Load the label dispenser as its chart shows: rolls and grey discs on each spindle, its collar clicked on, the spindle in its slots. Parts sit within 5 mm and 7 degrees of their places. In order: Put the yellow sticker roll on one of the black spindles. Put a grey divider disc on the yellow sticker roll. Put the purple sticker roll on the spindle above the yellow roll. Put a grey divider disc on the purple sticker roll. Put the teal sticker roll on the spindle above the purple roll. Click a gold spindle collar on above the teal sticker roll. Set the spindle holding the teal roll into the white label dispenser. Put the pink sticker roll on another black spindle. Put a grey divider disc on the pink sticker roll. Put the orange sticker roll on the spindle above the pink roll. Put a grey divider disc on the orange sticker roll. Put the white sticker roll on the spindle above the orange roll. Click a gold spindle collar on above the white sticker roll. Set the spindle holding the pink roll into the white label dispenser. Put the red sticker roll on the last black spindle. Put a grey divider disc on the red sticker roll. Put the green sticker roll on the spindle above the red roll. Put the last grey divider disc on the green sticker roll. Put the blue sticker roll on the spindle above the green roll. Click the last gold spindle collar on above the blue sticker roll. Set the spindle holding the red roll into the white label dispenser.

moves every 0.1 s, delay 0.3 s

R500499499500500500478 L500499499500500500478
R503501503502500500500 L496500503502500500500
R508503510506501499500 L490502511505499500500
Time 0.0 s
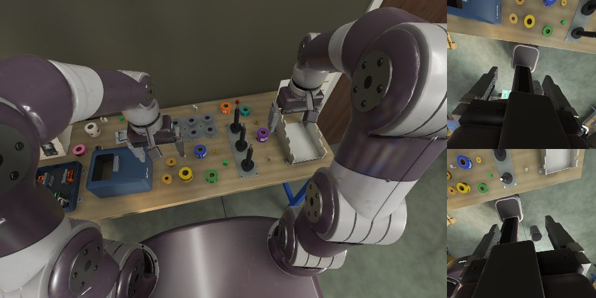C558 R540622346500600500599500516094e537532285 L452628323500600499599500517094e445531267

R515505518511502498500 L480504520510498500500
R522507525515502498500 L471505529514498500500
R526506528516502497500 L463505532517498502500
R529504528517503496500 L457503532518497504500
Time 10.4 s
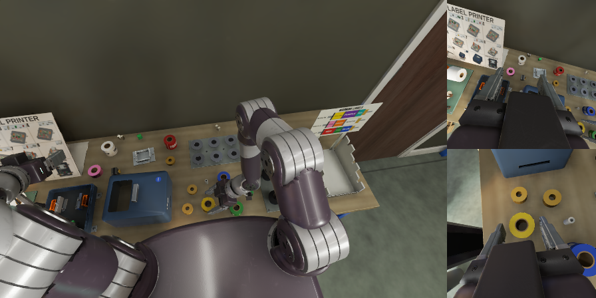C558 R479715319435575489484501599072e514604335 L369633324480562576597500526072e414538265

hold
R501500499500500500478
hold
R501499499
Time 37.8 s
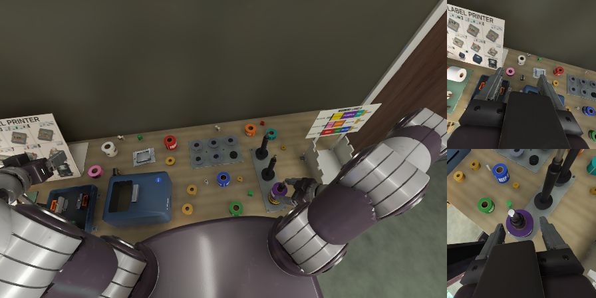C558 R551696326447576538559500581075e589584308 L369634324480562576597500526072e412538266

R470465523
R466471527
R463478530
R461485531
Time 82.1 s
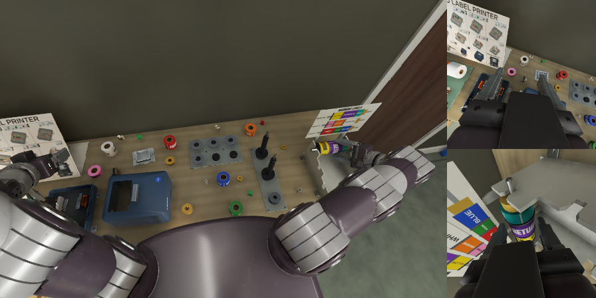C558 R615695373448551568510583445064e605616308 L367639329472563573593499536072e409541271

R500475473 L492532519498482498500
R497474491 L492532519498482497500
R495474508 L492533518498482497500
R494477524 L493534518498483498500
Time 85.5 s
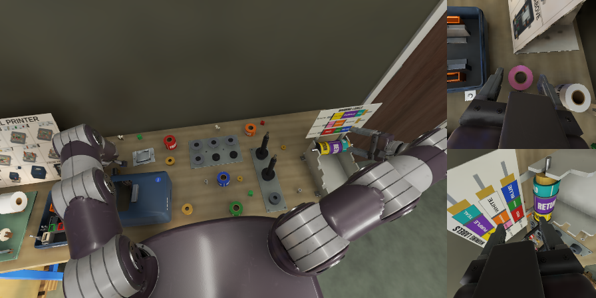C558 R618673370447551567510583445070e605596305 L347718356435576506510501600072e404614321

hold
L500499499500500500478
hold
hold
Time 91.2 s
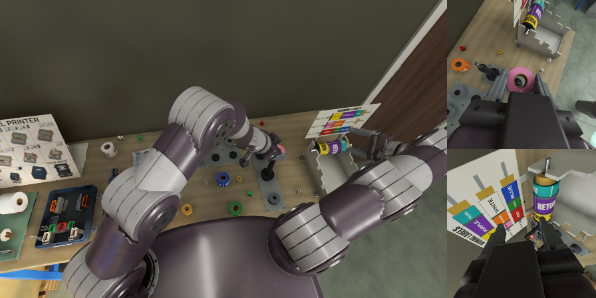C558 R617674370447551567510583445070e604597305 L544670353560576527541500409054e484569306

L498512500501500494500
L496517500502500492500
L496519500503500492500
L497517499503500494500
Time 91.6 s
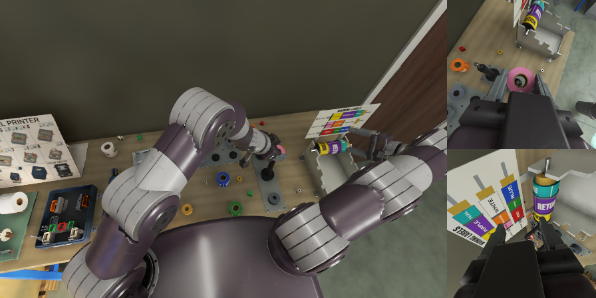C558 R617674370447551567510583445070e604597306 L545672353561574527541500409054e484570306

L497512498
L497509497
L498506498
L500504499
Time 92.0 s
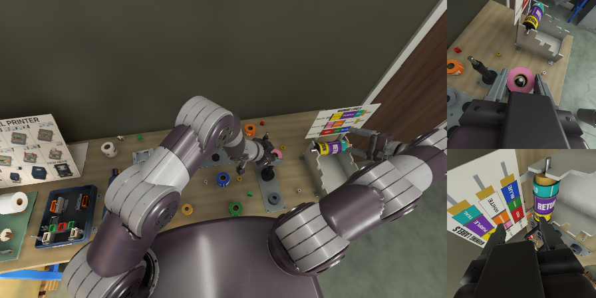C558 R617674370447551567510583445070e604597305 L544680353568567529540499409054e485579310

L502502500
L502502500499500502500
L501505499497500506500
L500505499497500507500
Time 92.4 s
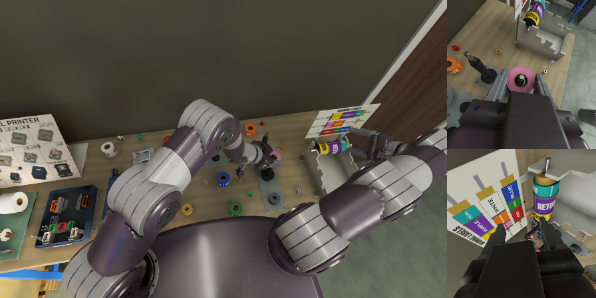C558 R617674370447551567510583445070e604597306 L543683353568567529541499409054e485582311

hold
hold
hold
hold
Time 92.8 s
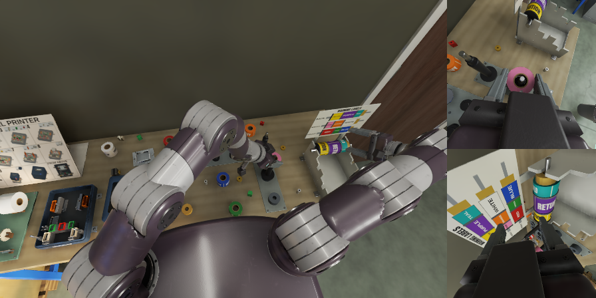C558 R617674370447551567510583445070e604597305 L544685353564572527540499409054e486582310

hold
hold
L499498498
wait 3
L500508499
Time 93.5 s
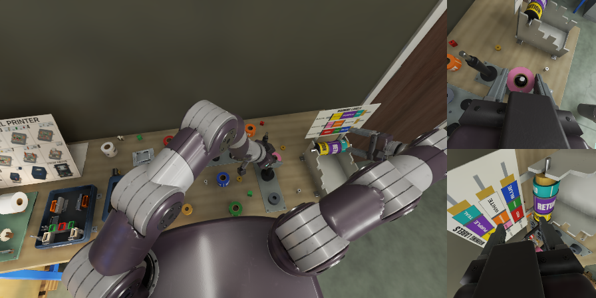C558 R617674370447551567510583445070e604597305 L544685353563573527540499409054e486582310

L500517499500500501500
L499526499
L498532499500500501500
L498536499500499501500
L498535499500499501500
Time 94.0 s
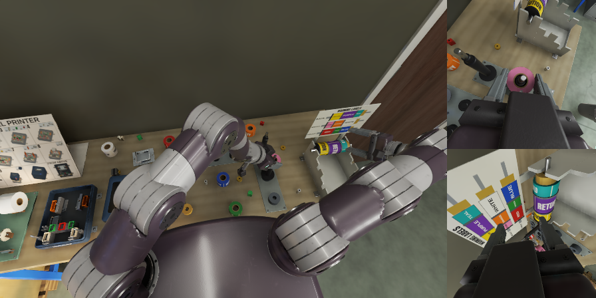C558 R617674370447551567510583445070e604597306 L544689353563573527540499409054e487585311

L498531499500500501500
L499525499500500501500
L499518499
L499512498500500500511
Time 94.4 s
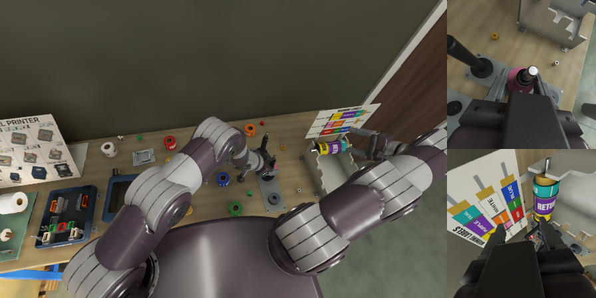C558 R617674370447551567510583445070e604597305 L544704353561574527541499409054e489599313

L498505498
L499500499
L499499499
hold
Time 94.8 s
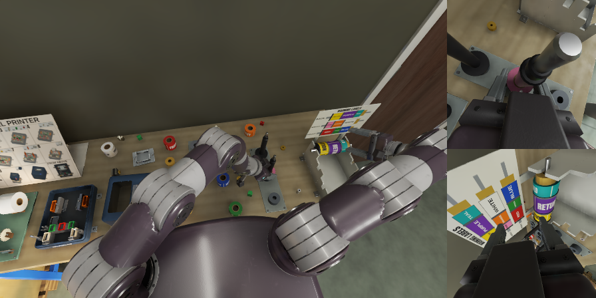C558 R617674370447551567510583445070e604597305 L544714353561575526541499409056e490607314

hold
R491497496501499498504 L493492496
R480494493501498496500 L484485494500499500506
R467490490501497493500 L471480495500496500500
R457489486501496490500 L460479497500494500500
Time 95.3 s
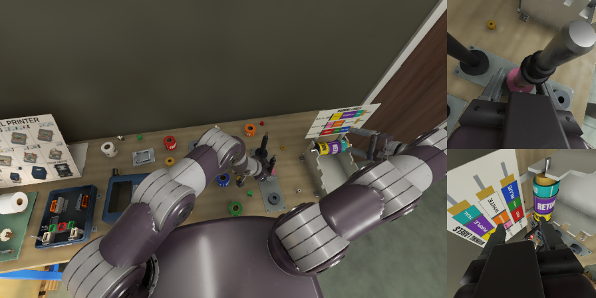C558 R616674370447552567511583445072e604597305 L544714353561575526541499409065e490607314

R451488483501495488500e488478500 L451480501500491500500e480472509
R450488482501495488500 L447483504500489500500
R449489482501495488500 L446485506500489501500
R449491482501495488500 L446487507500488501500
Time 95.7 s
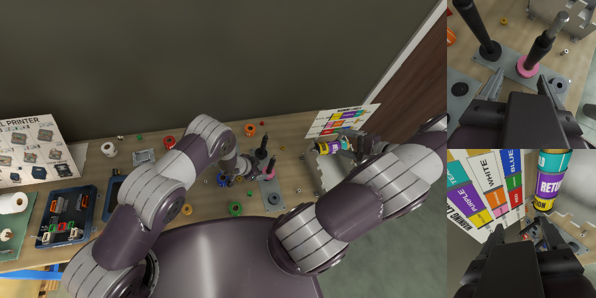C558 R604672366450556566521582447074e598583306 L532706352559575530545499411071e484597315

R449492484502495488500 L445489507500488500500
R449494485502494489500 L444490507500488500500
R448496486501494489500 L444491508500488500500
R448498487501495488500 L444492508500488500500
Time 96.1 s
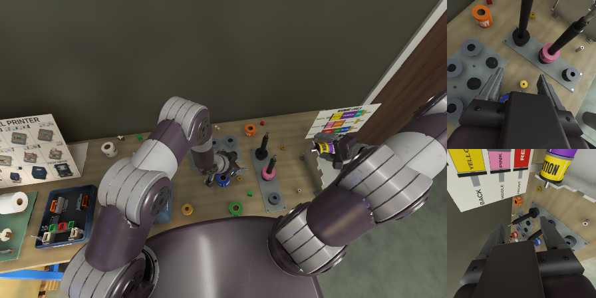C558 R580667358458564564542577451074e586567304 L507699355552575540562499421071e473588319

R448500489501495488500 L443493508500488501500
R448502490501494488500 L443493508500488501500
R448504492502494488500 L443494508500488501500
R449506494502495489500 L443495508500488500500
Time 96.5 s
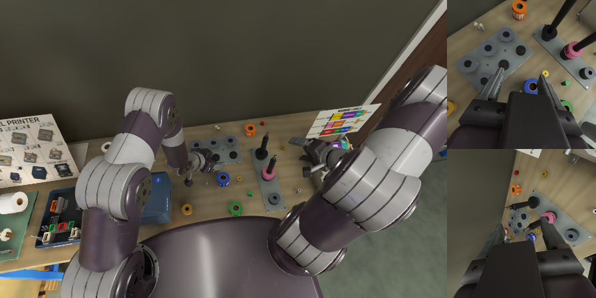C558 R558666353465570563558569457074e571559305 L483695358545575549574499433071e457583322

R450508496501495488500 L443496508500488500500
R450510497501495488500 L443496508500488501500
R451512500502495488500 L443497508500488501500
R452513502502495488500 L443497508500488500500
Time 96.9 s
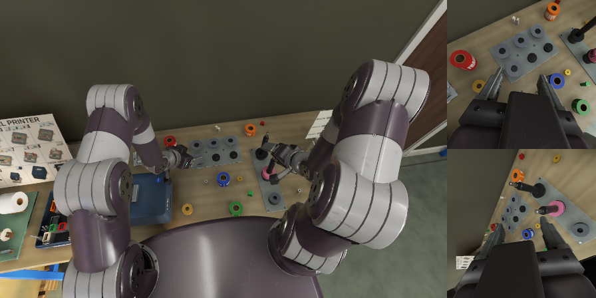C558 R535669350473574562573557463074e552557307 L459693362536575556585499447071e440580322

R452515505502495488500 L443498508500488501500
R452517506502495489500 L443499508500488501500
R453518508502495489500 L444500508500488501500
R454519510502495488500 L444500508500488501500
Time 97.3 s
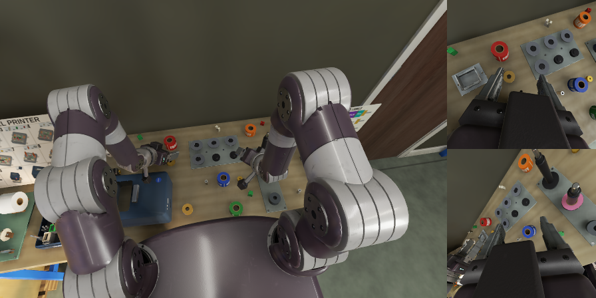C558 R513675351483577562585543471074e528561308 L434692366525575561593499463071e425580320

R455521512502495488500 L444501508500488500500
R457523514501495489500 L443502508500488500500
R459524516501495489500 L444503508500488501500
R461526517502496489500 L445504508500488501500
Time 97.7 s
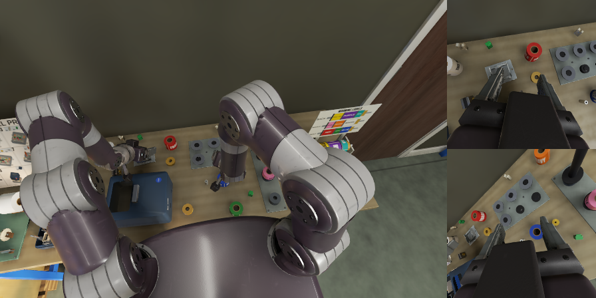C558 R492684354492577563594527478074e506569309 L410692369514575564598499479071e412581316

R464527517502496489500 L445504507500488501500
R469525517502496490500 L445505507500488501500
R478519514501496493500 L448507507501488501500
R487513510501497496500 L453508506501489501500
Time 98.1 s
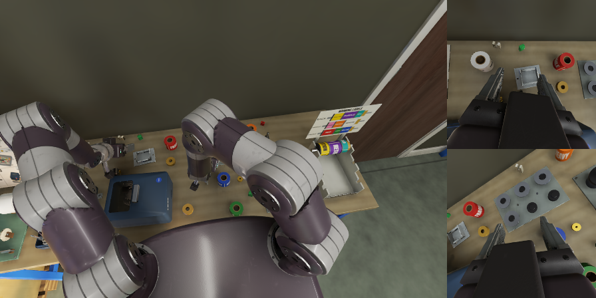C558 R474696361502577564598510485074e489582311 L385695373503576565600499497071e401586313

R495506506501499498500 L465505505500492501500
L477503503500494501500
R502498500500500501500 L489501501
hold
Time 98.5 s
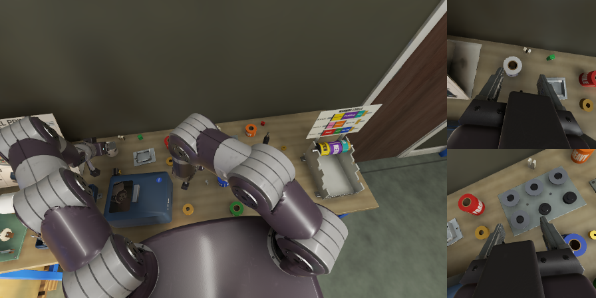C558 R465704366507575565600500490074e481594313 L364698375492575565599499513071e393594310

R501499500
hold
hold
hold
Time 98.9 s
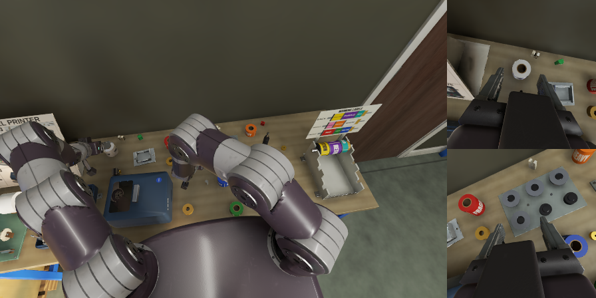C558 R465704366506576565600500490074e480595313 L359699376489575565599500516071e391597310

R502499499 L502498499
R503499500 L504498500
R503499500
L502499499
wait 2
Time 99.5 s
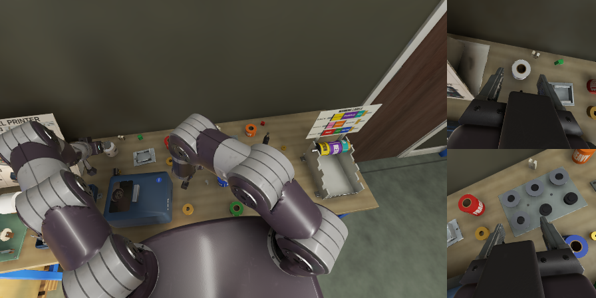C558 R465704366506575565600500490074e480595313 L359699376489575565599500517071e392597310

R499507503
R497516507
R496525512
R498530515
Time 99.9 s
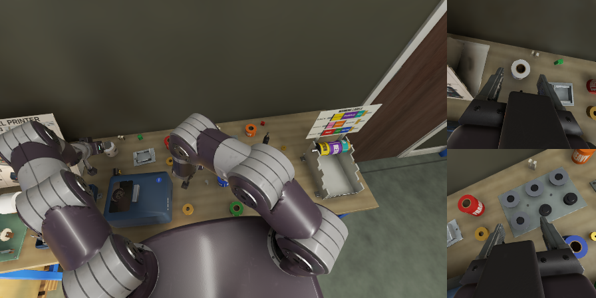C558 R465704367506575565600500490074e480595313 L359699376489575565599500517071e392597310

R500527513
R501521509
R502516507
R502512505
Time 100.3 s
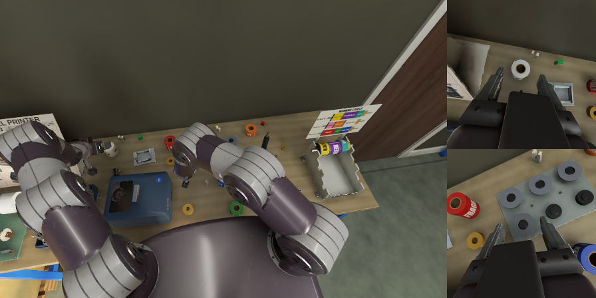C558 R463716372507576565599500490074e480606316 L359699376489575565599500517071e392597310

R502506502
R501501500
hold
R501499499500500500479
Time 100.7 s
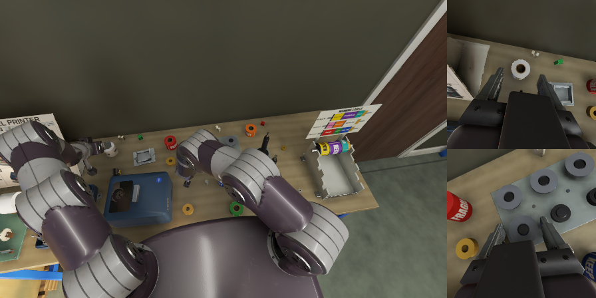C558 R463723375507575565599500490074e481615318 L359699376489575565599500517071e392597310

hold
hold
hold
R501499500500500500495
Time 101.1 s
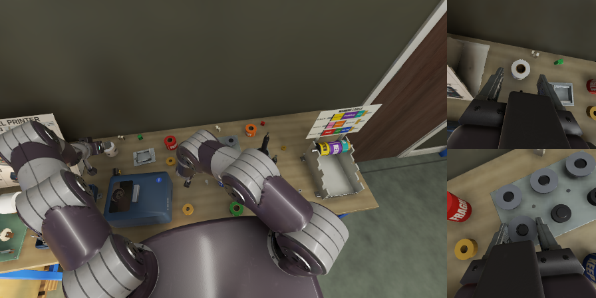C558 R463723376507576565599500490057e481616319 L359699376489575565599500516071e392597310

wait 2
R502491499
R504481498500501500500
R512471496500503500500
R519463494500506500500
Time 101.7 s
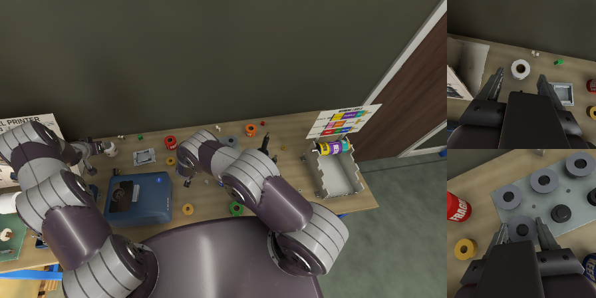C558 R463723376507576565599500490057e481616319 L359699376489575565599500516071e391597310

R526459493500507500500
R532459492500508500500
R536460491500508499500
R538462490500508499500
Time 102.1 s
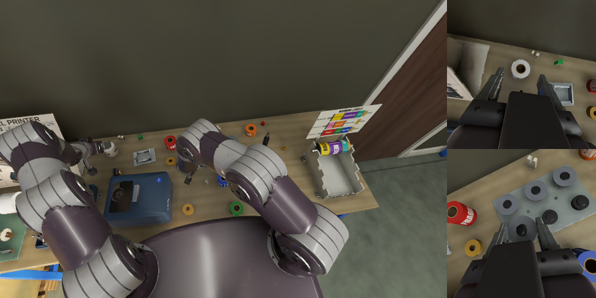C558 R468711374509576565599500486057e482603319 L359699376489575565599500516071e392597310

R539464489500509499500
R540466489500509499500
R542468488500508499500
R544471488500508499500
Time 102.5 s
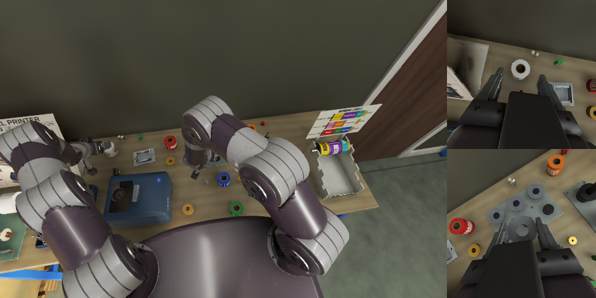C558 R482694371515576563597501475057e489584317 L359699376489575565599500516071e391597310

R547474487500508499500
R548476487500508500500
R549480487500509500500
R550484486500509499500
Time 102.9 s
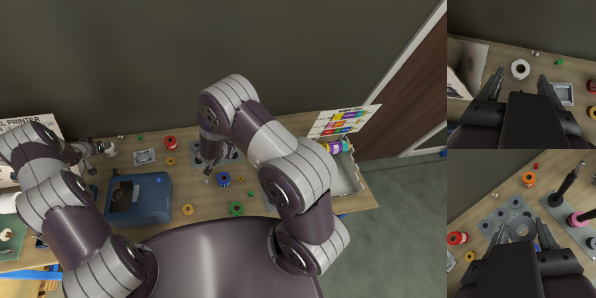C558 R499680367523576561593500464057e499570315 L359699376489575565599500516071e391597310

R551490485500508499500
R551496485501508499500
R548503486501508499500
R542509488500507500500
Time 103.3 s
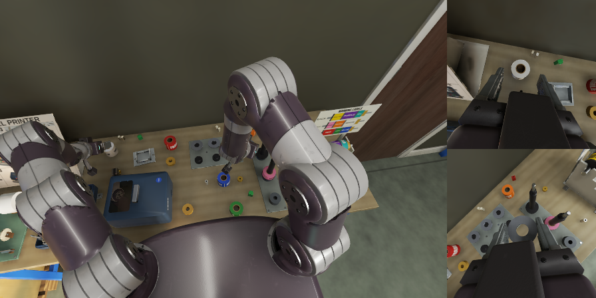C558 R517672362529576558589501455057e511560313 L359699376489575565599500516071e391597310

R532510491500505500500
R521508493500504500500
R510504496
hold
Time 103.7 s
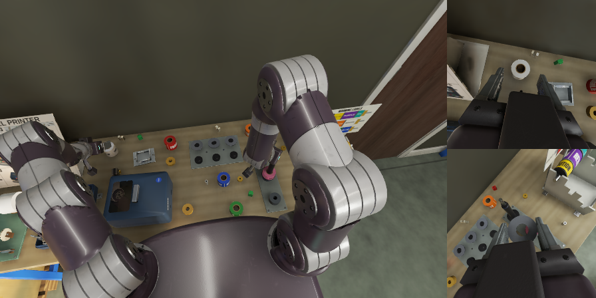C558 R540672356536576555583501444057e522560314 L359699376489575565599500516071e391597310

hold
hold
hold
R501508500502500497500
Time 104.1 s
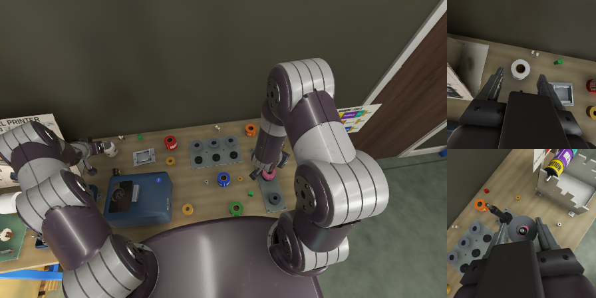C558 R545675355538576553581500441057e525562315 L359699376489575565599500516071e391597310

R500516501505500495500
R499519501507499495500
R500518499506499495500
R500515498504500497500
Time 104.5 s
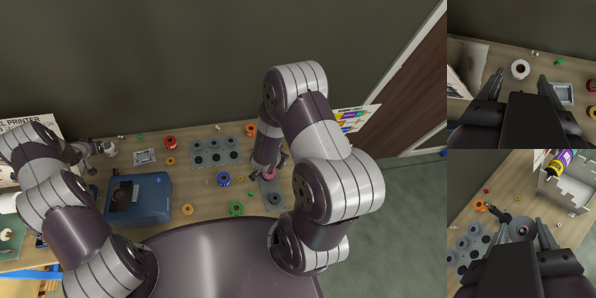C558 R545677355540573555581499441057e524564317 L359699377489575565599500517071e391597310

R500511497
R500508497
R501505499
R502503502
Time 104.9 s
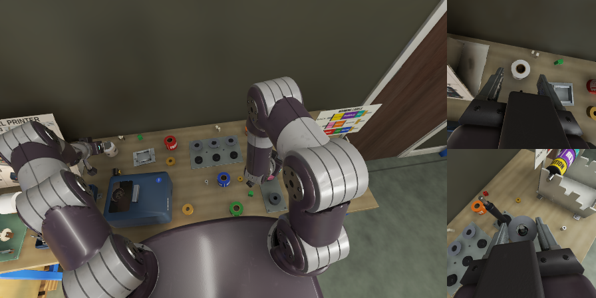C558 R545685355544566560581499441057e519576321 L359699376489575565599500517071e391597310

R503503502499500501500
R502505500496500503500
R501506498493500505500
hold
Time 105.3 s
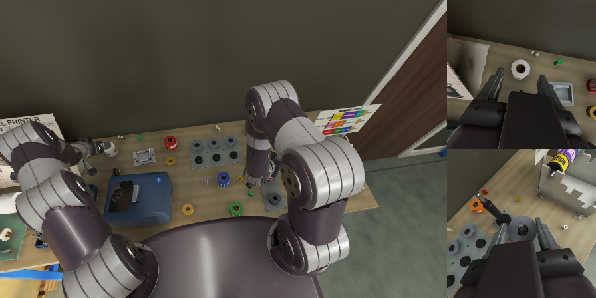C558 R545687355544567560581499442057e518579323 L359699376489575565599500516071e391597310

R501501499
hold
hold
R501508499499500501500
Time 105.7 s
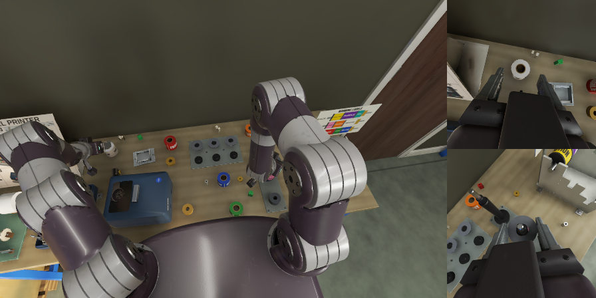C558 R545689355541572555581499442057e521578323 L359699376489575565599500516071e391597310

R501519499
R500529499499500502500
R499534499498500503500
R499533499
R500528499499500502500
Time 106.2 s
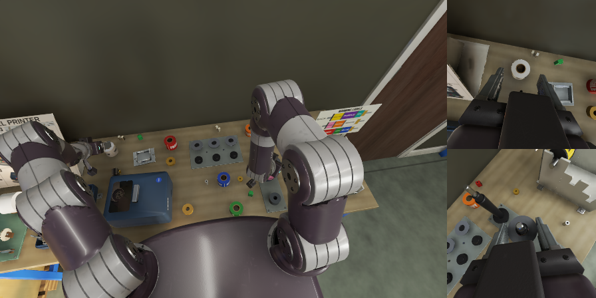C558 R545693356541573555581499442057e521582325 L359699376489575565599500516071e391597310

R500520499
R500513499500499501512
R500506499
hold
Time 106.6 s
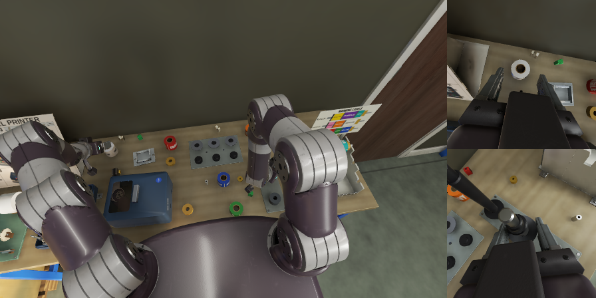C558 R544708355539575553581500441057e521595329 L359699376489575565599500517071e391597310

hold
R497492494
R492484488
R486474482
